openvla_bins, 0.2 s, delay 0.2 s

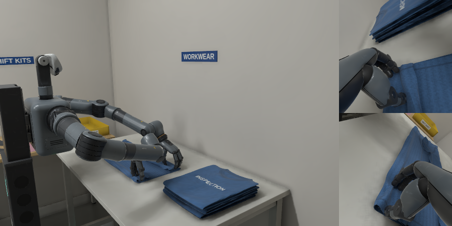R -155 312 1389, 2 98 20, -56 -15 81, 47, tips 17 15 123, 26 78 125, 6 78 125, -15 79 121. L 7 281 1511, 2 98 19, -87 -7 49, 47, tips 17 -15 123, 26 -79 124, 6 -79 124, -15 -78 121. Base. Camera 1405, -3 -98 -20

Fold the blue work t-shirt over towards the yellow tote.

128 128 128 128 128 128 126 128 128 128 128 128 128 128 128 128 128 128 128 128 130 129 128 128 128 125 128 128 128 128 128 128 128 128 128 128 128 128 128 128 128
